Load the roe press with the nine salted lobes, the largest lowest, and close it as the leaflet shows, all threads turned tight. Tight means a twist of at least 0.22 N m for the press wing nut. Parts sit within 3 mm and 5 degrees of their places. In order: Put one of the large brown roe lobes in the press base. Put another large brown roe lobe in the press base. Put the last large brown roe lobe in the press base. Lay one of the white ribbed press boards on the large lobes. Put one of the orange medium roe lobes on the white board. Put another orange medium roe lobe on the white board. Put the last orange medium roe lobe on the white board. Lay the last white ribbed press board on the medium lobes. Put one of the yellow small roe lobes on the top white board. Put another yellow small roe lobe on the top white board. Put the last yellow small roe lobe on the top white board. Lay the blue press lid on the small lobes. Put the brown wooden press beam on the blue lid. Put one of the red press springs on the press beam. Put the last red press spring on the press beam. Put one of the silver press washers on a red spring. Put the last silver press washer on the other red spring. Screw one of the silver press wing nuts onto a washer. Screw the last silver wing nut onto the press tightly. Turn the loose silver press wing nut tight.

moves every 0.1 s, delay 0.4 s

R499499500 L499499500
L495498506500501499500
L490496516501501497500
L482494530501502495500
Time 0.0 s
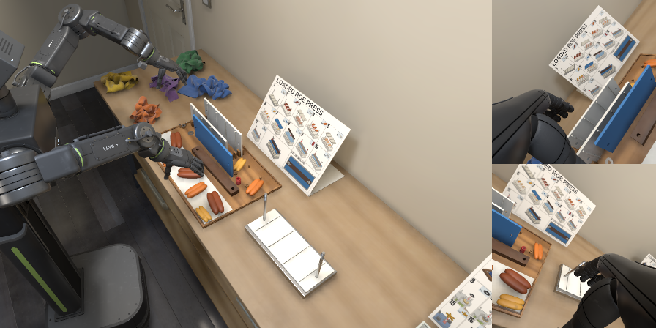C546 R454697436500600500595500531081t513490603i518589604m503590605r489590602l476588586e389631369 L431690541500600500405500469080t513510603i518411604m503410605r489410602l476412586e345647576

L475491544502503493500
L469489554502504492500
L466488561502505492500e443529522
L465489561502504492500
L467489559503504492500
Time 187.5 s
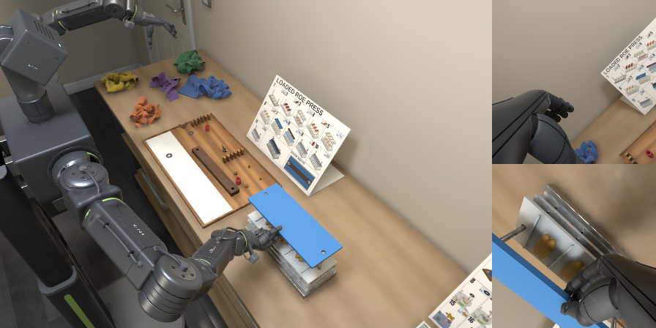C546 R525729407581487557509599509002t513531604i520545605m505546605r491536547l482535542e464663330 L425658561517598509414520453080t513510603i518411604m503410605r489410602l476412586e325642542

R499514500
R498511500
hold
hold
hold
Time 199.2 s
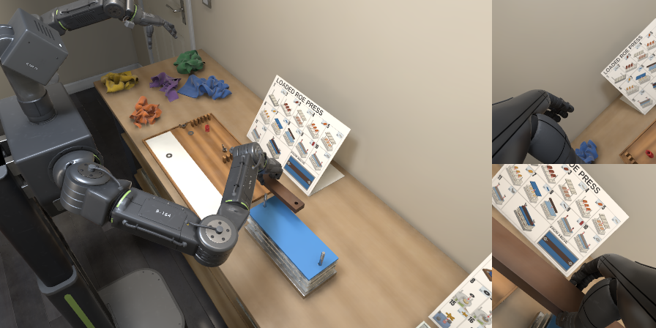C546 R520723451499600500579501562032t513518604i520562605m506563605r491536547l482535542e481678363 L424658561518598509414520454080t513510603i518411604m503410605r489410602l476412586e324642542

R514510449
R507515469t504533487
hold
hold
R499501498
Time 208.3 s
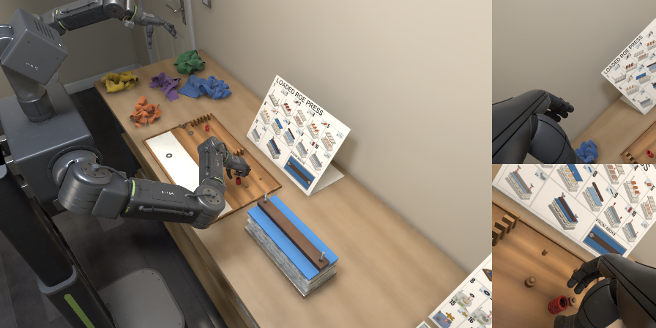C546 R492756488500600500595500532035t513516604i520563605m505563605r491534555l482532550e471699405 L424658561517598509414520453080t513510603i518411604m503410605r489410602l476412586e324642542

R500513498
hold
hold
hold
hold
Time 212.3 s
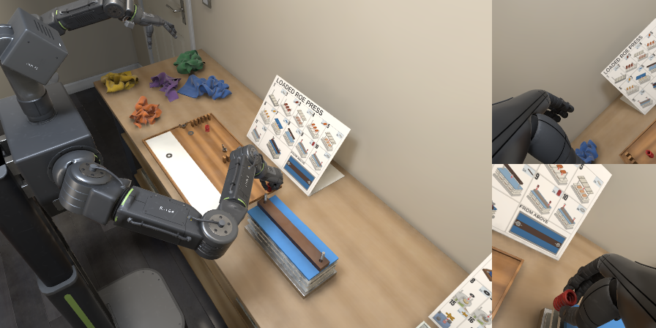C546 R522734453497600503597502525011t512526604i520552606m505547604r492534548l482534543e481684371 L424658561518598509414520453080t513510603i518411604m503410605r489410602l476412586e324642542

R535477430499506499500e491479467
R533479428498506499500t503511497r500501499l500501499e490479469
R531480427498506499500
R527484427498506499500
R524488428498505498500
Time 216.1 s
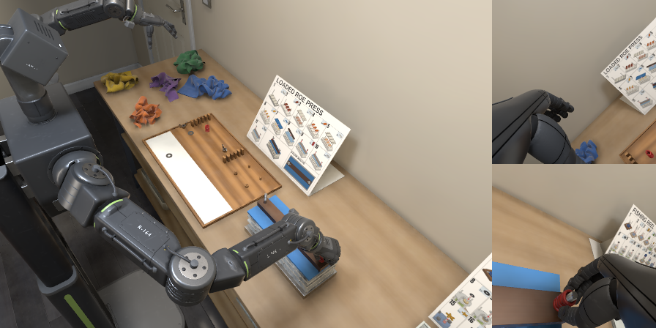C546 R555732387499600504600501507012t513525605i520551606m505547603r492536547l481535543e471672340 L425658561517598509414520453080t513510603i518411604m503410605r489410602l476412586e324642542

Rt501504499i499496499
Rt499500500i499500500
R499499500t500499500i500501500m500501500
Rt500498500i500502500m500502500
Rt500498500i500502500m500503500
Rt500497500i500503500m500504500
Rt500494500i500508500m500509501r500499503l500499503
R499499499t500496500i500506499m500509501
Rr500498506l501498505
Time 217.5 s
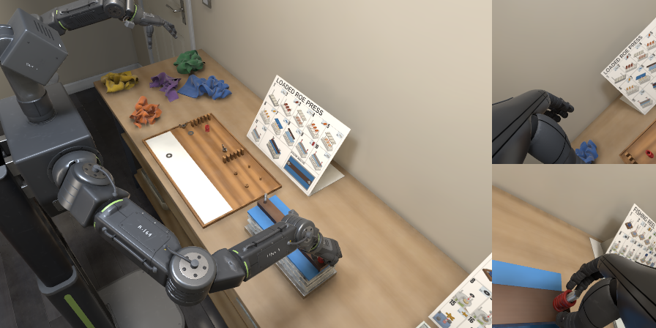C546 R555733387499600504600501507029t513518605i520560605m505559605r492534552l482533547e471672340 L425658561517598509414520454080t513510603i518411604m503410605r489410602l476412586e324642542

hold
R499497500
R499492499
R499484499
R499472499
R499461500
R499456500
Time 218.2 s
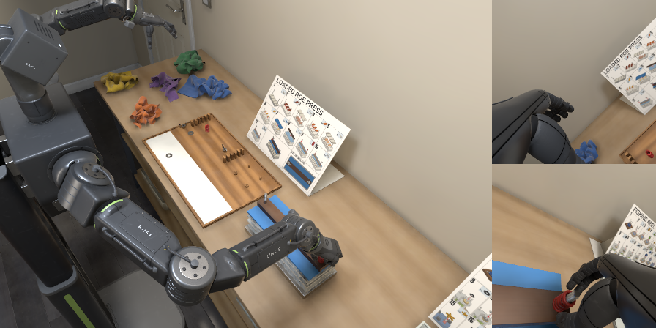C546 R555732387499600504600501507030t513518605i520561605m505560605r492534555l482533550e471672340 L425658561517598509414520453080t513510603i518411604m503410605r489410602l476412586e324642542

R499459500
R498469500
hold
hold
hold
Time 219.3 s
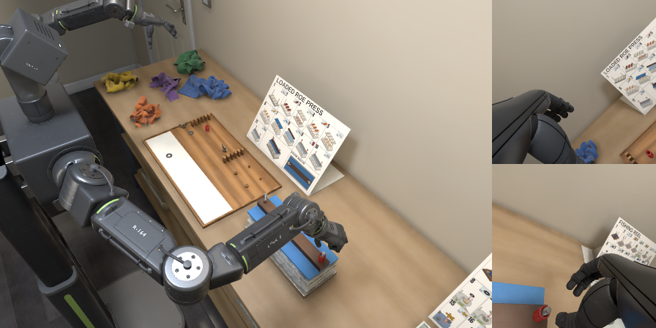C546 R555714387499600504600501507030t513518605i520561605m505560605r492534555l482533550e471667338 L425658561517598509414520453080t513510603i518411604m503410605r489410602l476412586e325642542

B500548499
B500556499
B499561500
B499565499
B500566499
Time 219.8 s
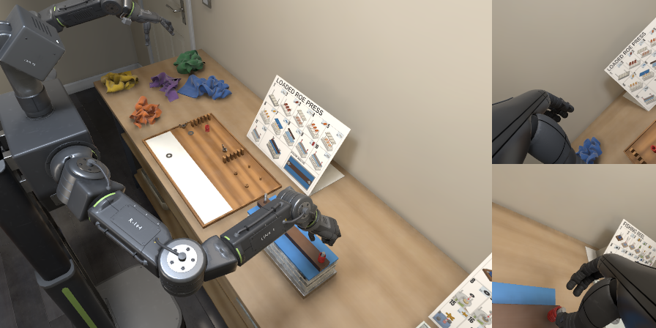C546 R550715394499600505600501507030t513518605i520561605m505560605r492534555l482533550e465667346 L420657568517598509414520454080t513510603i518411604m503410605r489410602l476412586e319642551

B500566499
B500563499
B500557499
B500550499
B499541500
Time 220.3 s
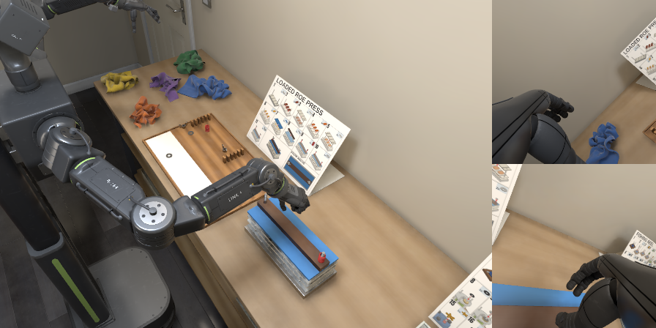C546 R532714420499600504600501506030t513518605i520561605m505560605r492534555l482533550e447667372 L402658595517598509413520454080t513510603i518411604m503410605r489410602l476412586e302642577

B500531500
B500519500
hold
hold
hold
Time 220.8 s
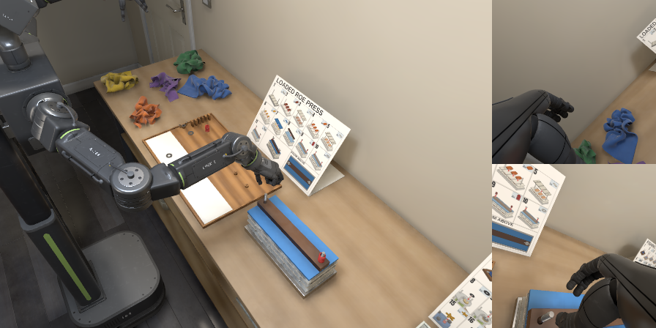C546 R516714444499600504600500506030t513518605i520561605m505560605r492534555l482533550e432667395 L386658619518598509413520454080t513510603i518411604m503410605r489410602l476412586e287642600

hold
hold
R497498502500500500500
R498498501
hold
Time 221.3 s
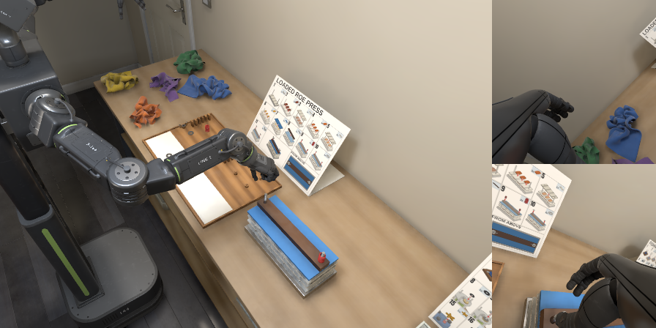C546 R514714446499600504600501506030t513518605i520561605m505560605r492534555l482533550e429667399 L384658622517598509413520454080t513510603i518411604m503410605r489410602l476412586e284642604

hold
R493504510t500497500i500503500m500504500
R485508524
R476514543
R470517556
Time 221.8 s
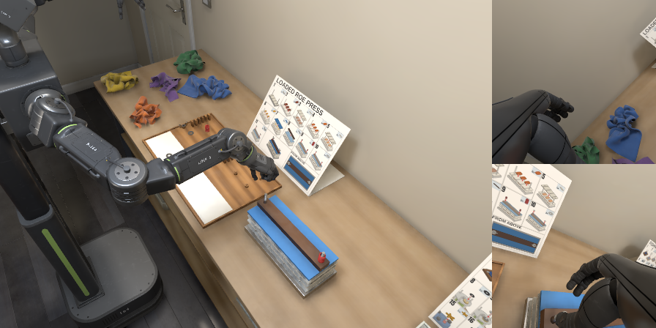C546 R513714447499600504600501506030t513518605i520561605m505560605r492534555l482533550e429667399 L384658622518598509413520454080t513510603i518411604m503410605r489410602l476412586e284642604

R467520565501499499500
R465521568501498499500
R465521569501496500500
R464520570500494500500e513521534
R464520570500492500500e513521539
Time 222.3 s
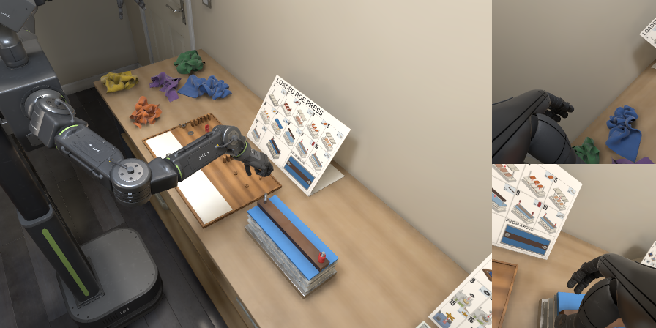C546 R508718457499600504600501506036t513515605i520563605m505564605r492534555l482533550e430669401 L384658622517598509413520454080t513510603i518411604m503410605r489410602l476412586e284642604

R464520571500490499500e512521542
R465520571500489499500e510522544
R465520571500487499500e508522547
R465520571500486500500e506521549
R465519571500484500500e504519551
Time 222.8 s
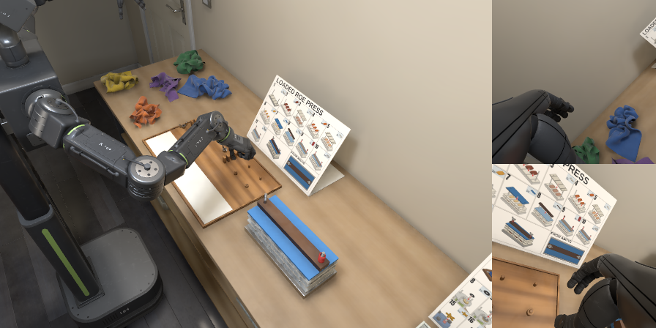C546 R494726485499600504599500511036t513515605i520564605m505564605r492534555l482533550e435678413 L384658622517598509413520454080t513510603i518411604m503410605r489410602l476412586e284642604

R466519571499483500500
R466519571499481499500
R466519571499480499500
R466520570500479499500
R467521570500479499500e490509558
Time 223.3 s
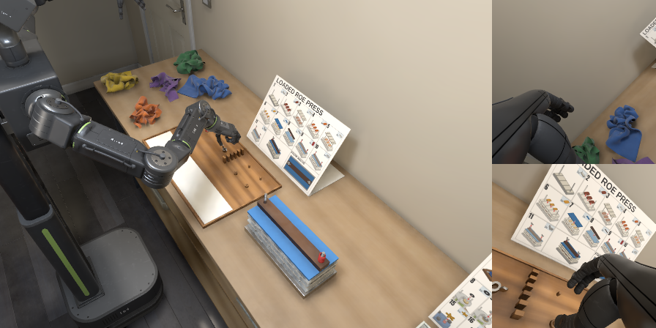C546 R481735513499600504596500528036t513515605i520564605m505564605r492534555l482533550e438686431 L384658622517598509413520454080t513510603i518411604m503410605r489410602l476412586e284642604

R467522569500478499500e487506560
R469525567499479499500
R471527562499480499500
R478528548500483499500
R485527532500487499500
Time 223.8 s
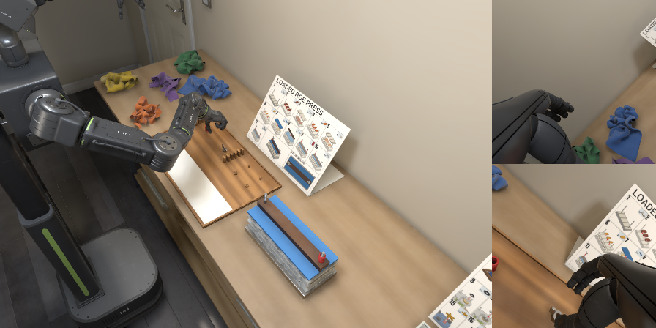C546 R468743542499600502585500553036t513515605i520564605m505564605r492534555l482533550e436692453 L384658622517598509413520454080t513510603i518411604m503410605r489410602l476412586e284642604

R492520516501492499500
hold
hold
hold
hold
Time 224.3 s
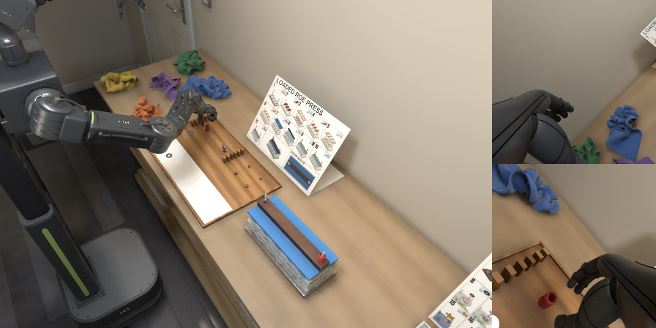C546 R457754565500600499568501573036t513515605i520564605m505564605r492534555l482533550e429694474 L384658623518598509413520454080t513510603i518411604m503410605r489410602l476412586e284642604

hold
hold
R500499498
R501499496
hold
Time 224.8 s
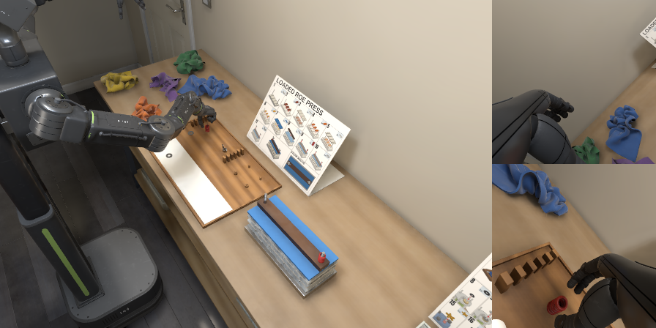C546 R457757567500600500566500575036t513515605i520564605m505564605r492534555l482533550e427695476 L384658622518598509413520454080t513510603i518411604m503410605r489410602l476412586e284642604

hold
hold
hold
R498507498
R497514497
R497519497
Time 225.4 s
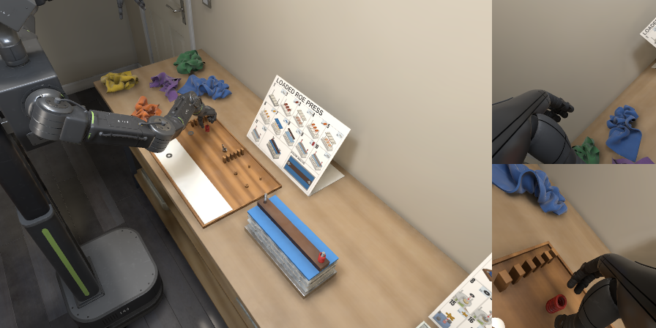C546 R457757566500600500566500575036t513515605i520564605m505564605r492534555l482533550e427695476 L384658622518598509413520454080t513510603i518411604m503410605r489410602l476412586e284642604

R498518497
R499513497
R499507498
hold
hold
hold
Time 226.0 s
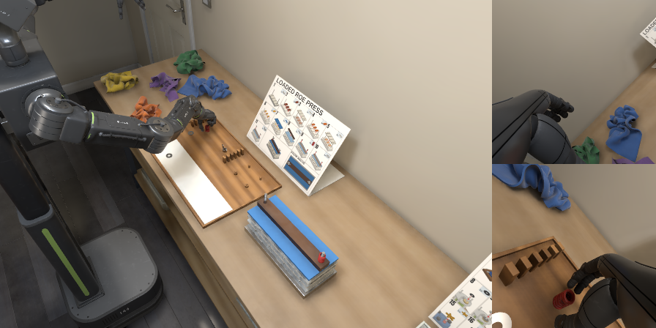C546 R456762566500600500566500575036t513515605i520564605m505564605r492534555l482533550e426697477 L384658622518598509413520454080t513510603i518411604m503410605r489410602l476412586e284642604

Rt500507500i500495500m500495500
hold
Rt500506500i500495500m500495500
Rt500505500i500495500m500495500
Rt500505500i500495500m500495500
Rt500505500i500495500m500495500
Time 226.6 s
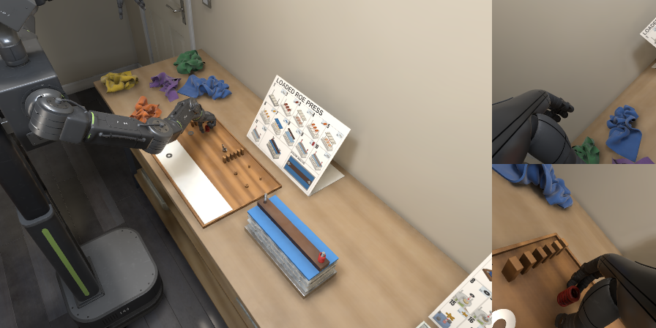C546 R456764566500600500566500575030t513518605i520561605m505561605r492534555l482533550e425698477 L384658622518598509413520454080t513510603i518411604m503410605r489410602l476412586e284642604

Rt500505500i500495500m500495500
Rt500501500i500499500m500495500
Rt500503499i500498500m500499500
Rt501509497i500496498m500498498r500500499
Rt501511497m500497498r500500497l500500498
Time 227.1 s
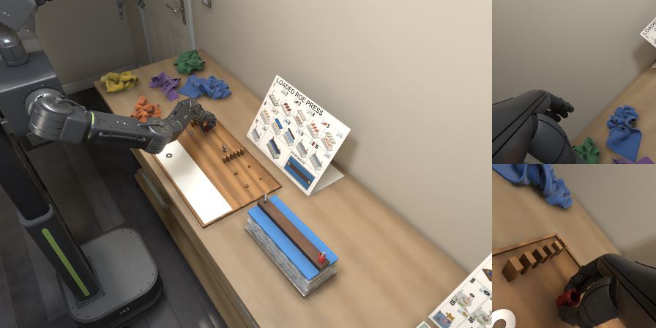C546 R456764566500600500566500575016t513526605i520554606m505554605r492534555l482533550e425698477 L384658622518598509413520454080t513510603i518411604m503410605r489410602l476412586e284642604

hold
R500498499i499495499m500496499l501500498
R500497499i498494499r500500498l501500498
R500490498m500495498r500500498
R500480497r500500498l500500498
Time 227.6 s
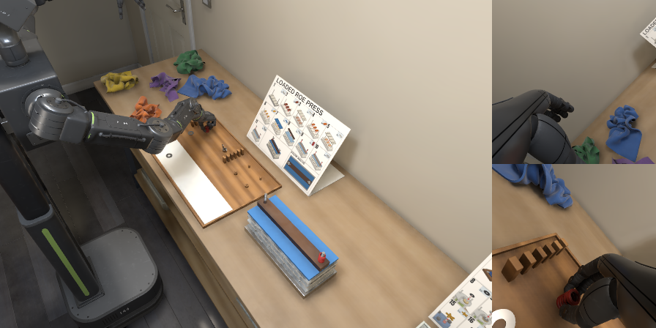C546 R456764566500600500566500575013t513528604i521553605m505553605r492534553l482533549e425698477 L384658622518598509413520454080t513510603i518411604m503410605r489410602l476412586e284642604

R505471487t501509497r500500498l500500498e517489484
R513466471500501500500t501510497i499494498r500500498
R522467453500502500500t501511497i499493498r500501498l500501498
R529470438500503501500t501512496
R532474430500504501500m499495498
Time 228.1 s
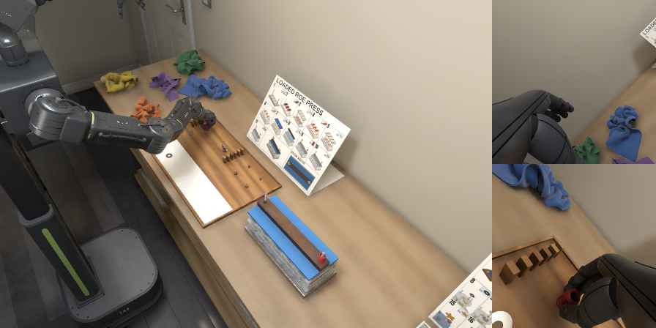C546 R456760566500600500566499575012t513528605i520553606m506552605r492534550l483533546e426697476 L384658623518598509413520454080t513510603i518411604m503410605r489410602l476412586e284642604

R534477426500504501500t502512496r499501499l500501499e518484434
R534479426500505501500e513482436
R535479425500505500500e509479437
R534479425500505501500
R535479425500505500500
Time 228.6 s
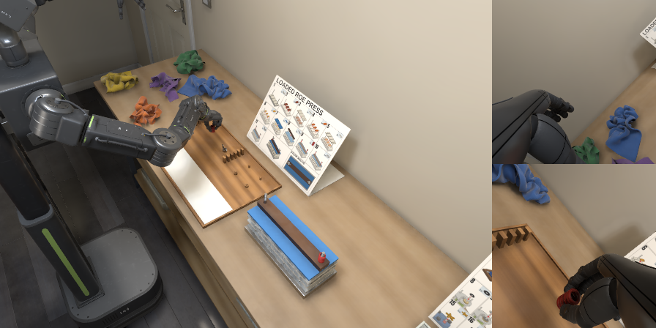C546 R466748546500600501568499573012t512528604i520553606m505552605r492535548l482534543e435693458 L384658622518598509413520454080t513510603i518411604m503410605r489410602l476412586e284642604

R534479425500505501500
R534479425500505500500
R534478426500506501500
R534477426499506500500
R533476427499505500500i498492497r500501499
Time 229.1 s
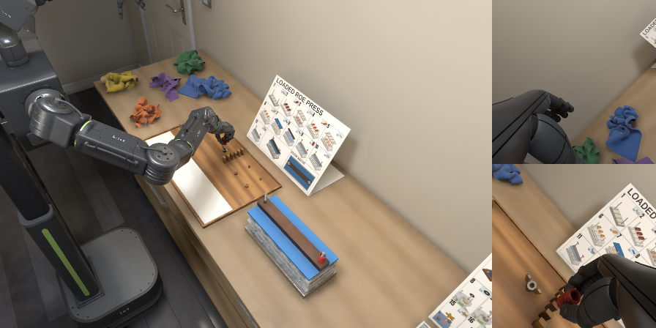C546 R480740518500600501573499568011t513528604i520553606m505552605r491535547l482535543e439685432 L384658622518598509413520454080t513510603i518411604m503410605r489410602l476412586e284642604

R533475427499505500500
R533475427500505500500e488476467
R533475427500505500500e489476472
R532475427500504500500e489480476
R532475427500504500500
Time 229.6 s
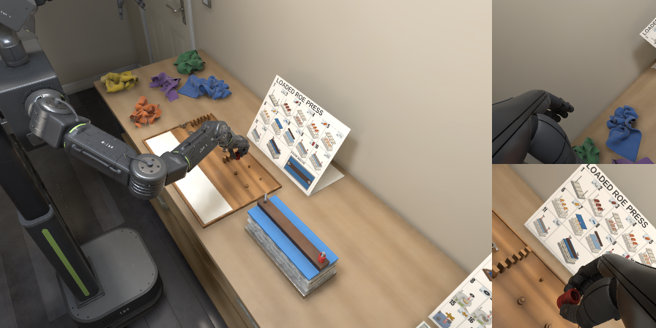C546 R493732489500600501578500563011t513528604i520553605m504552605r491536547l482535543e435677413 L384658622518598509413520454080t513510603i518411604m503410605r489410602l476412586e284642604

R531476428500504500500
R530479430
R526488440499503500500
R519500455
R512507473
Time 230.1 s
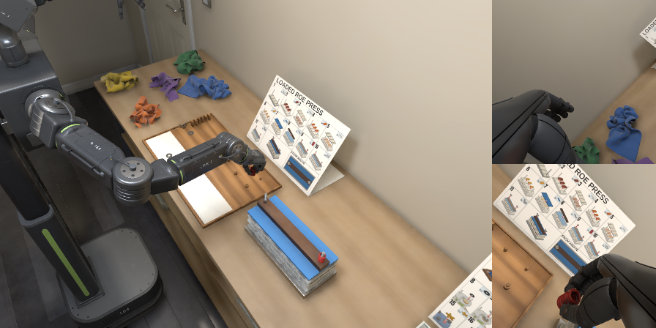C546 R507722460500600501581500558012t513528604i520553605m504551605r491536547l482535543e430668401 L384658622518598509413520454080t513510603i518411604m503410605r489410602l476412586e284642604

R505507486
hold
R499501498500500499500
hold
hold
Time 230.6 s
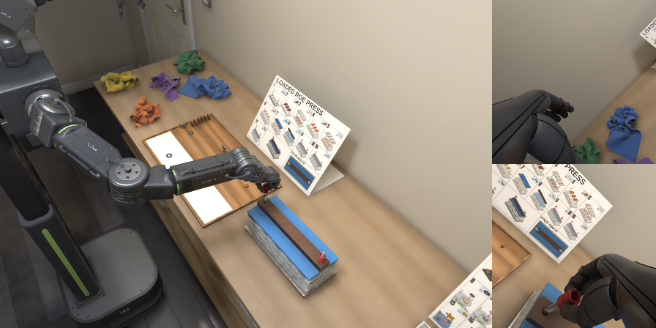C546 R516720440499600500583500556012t513528604i520553605m504552605r491536547l482535543e429666399 L384658622518598509413520454080t513510603i518411604m503410605r489410602l476412586e284642604

hold
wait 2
R498498501t501511497
R498498502
hold
hold
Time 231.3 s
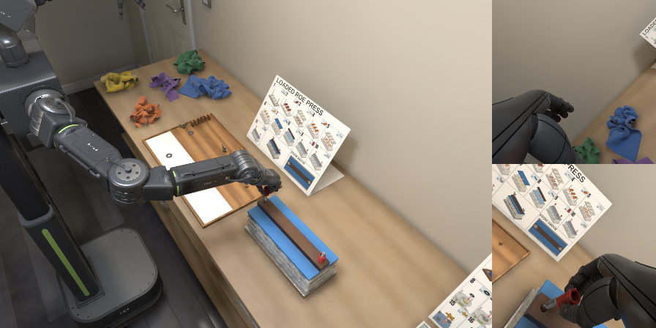C546 R516721439500600500583500556012t513528604i520553605m504552605r491536547l482535543e429667398 L384658622517598509413520454080t513510603i518411604m503410605r489410602l476412586e284642604

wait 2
R498502501
R498505503
R498507503
R498509502
R499512501
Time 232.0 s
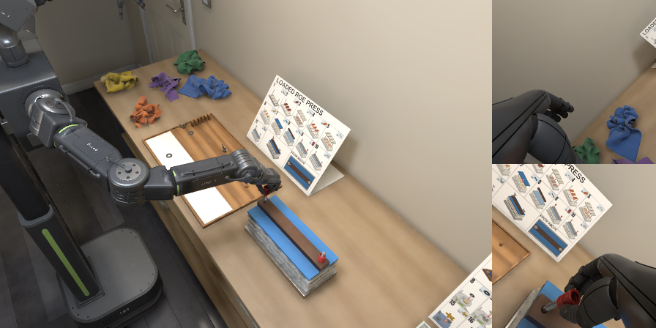C546 R516721440500600500583500556012t512528605i520553605m504551605r491536547l482535543e429667399 L384658622517598509413520454080t513510603i518411604m503410605r489410602l476412586e284642604

R499515500
R499518500
R499519500
R498519500
R498518499
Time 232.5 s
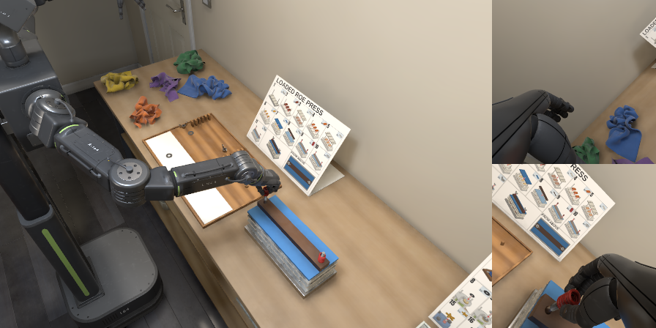C546 R516724441500600500583500556012t512528605i520553605m504551605r491536547l482535543e429668399 L384658622517598509413520454080t513510603i518411604m503410605r489410602l476412586e284642604

R498512499
hold
R499502500
hold
hold
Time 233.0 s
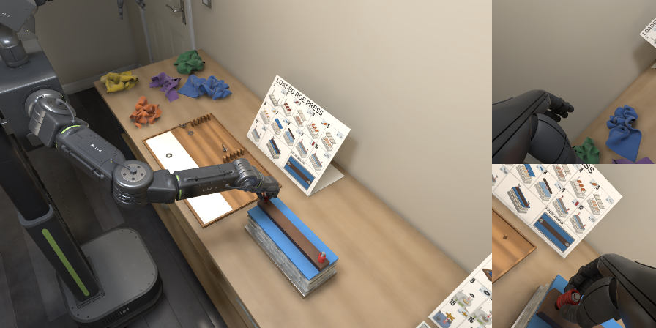C546 R516731441500600500583500556012t512528605i520553605m504551605r491536547l482535543e430671401 L384658622517598509413520454080t513510603i518411604m503410605r489410602l476412586e284642604

hold
Rt500506498i499496499m501498499
Rt501500500i500499500m500499500
R499498500t500499500i500501500m500501500
Rt500499500i500502500m500502500
Rt500498500i500502500m500503500
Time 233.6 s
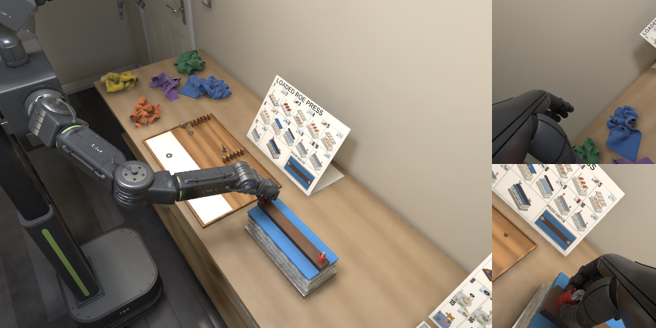C546 R516733441500600500583500556012t512528605i520553605m504551605r491536547l482535543e430671401 L384658622518598509413520454080t513510603i518411604m503410605r489410602l476412586e284642604

Rt500498500i500503500m500503500
Rt500493500i500506500m500507500r500499503l500500502
Ri500505500m500505500l500499503
Ri500502500r500499506l501498505
Rr500499504l500499503
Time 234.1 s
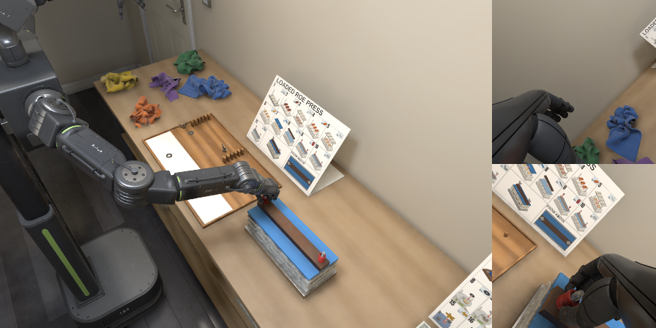C546 R516733441500600500583500556017t512525605i520555605m505554605r491536547l482535543e430671401 L384658622517598509413520454080t513510603i518411604m503410605r489410602l476412586e284642604

Rm501501500r500500503l500500503
Rr500500502l500500501
Rl501499502
Rl500500501
R498498500r500500501l500500501
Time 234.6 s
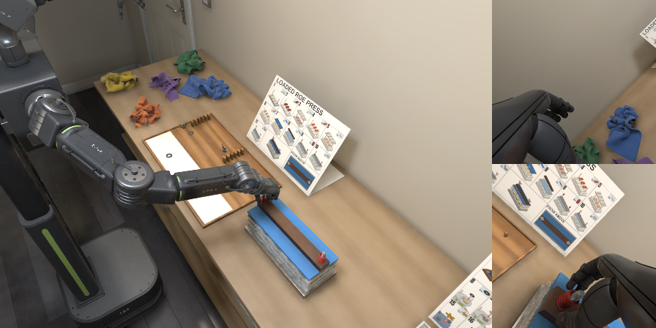C546 R516733441500600500583500556029t512519605i520560605m505560605r492534552l482533547e430671401 L384658622517598509413520454080t513510603i518411604m503410605r489410602l476412586e284642604

R498497500l500500501
R498490500r500499501
R497480501
R487476511
R471482527500499500500
R456494542500498499500
R446505551500496499500
